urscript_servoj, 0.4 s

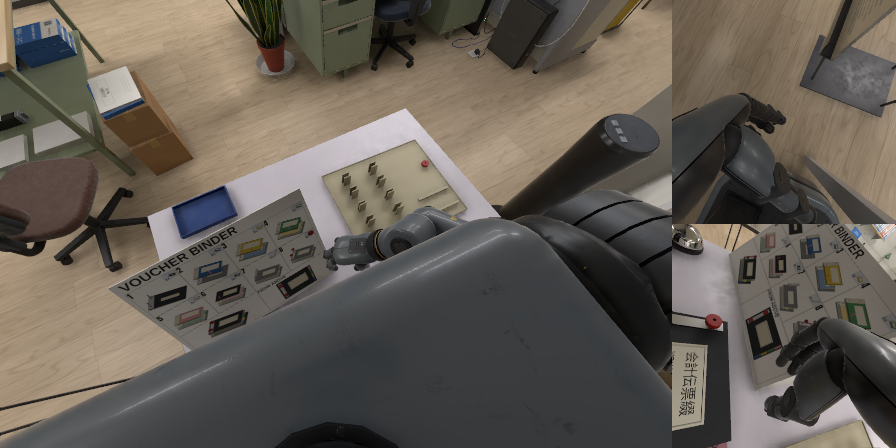R joints -33 49 -21 125 -128 41 140, 252 -124 852, 2 1 -100, 55 84 2, 38, tips 17 19 124, 26 74 125, 6 74 124, -13 41 66. L joints -50 21 -20 49 -135 -18 -58, -86 326 582, 69 -11 -72, 56 -54 62, 96, tips 17 13 122, 29 -106 123, 6 -107 125, -18 -107 121. Torso joints 770. Base. Head -25 66. Camera 104 -25 1501, 37 -17 -91, -42 -91 0
servoj([-0.5766, 0.8480, -0.3607, 2.1885, -2.2402, 0.7092, 2.4362]) # right
rq_move(154) # right
set_thumb([0.017, 0.019, 0.124]) # right
set_index([0.026, 0.074, 0.125]) # right
set_middle([0.006, 0.074, 0.124]) # right
set_ring([-0.013, 0.041, 0.066]) # right
servoj([-0.8719, 0.3660, -0.3421, 0.8504, -2.3582, -0.3156, -1.0151]) # left
rq_move(0) # left
set_thumb([0.017, 0.013, 0.122]) # left
set_index([0.029, -0.106, 0.123]) # left
set_middle([0.006, -0.107, 0.125]) # left
set_ring([-0.018, -0.107, 0.121]) # left
set_torso([0.770])
set_base([0.000, 0.000, 0.0000])
set_head([-0.4369, 1.1511])

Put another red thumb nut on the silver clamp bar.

servoj([-0.6033, 0.9562, -0.1437, 2.0587, -1.9362, 0.6528, 2.3696]) # right
set_thumb([0.017, 0.020, 0.124]) # right
set_index([0.026, 0.073, 0.125]) # right
set_middle([0.006, 0.073, 0.124]) # right
set_ring([-0.013, 0.041, 0.067]) # right
servoj([-0.8703, 0.3661, -0.3426, 0.8482, -2.3584, -0.3153, -1.0141]) # left
set_index([0.029, -0.106, 0.124]) # left
